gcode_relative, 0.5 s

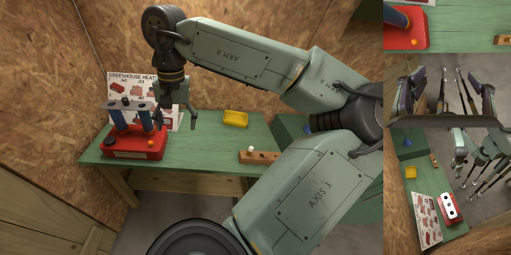R 553 82 1070, 0 -1 -100, 0 -100 1, 90. Base. Head 5 43. Camera 238 7 1353, 73 6 -68, 9 -100 0

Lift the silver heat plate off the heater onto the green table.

G91 G1 X26.0 Y112.0 Z26.0
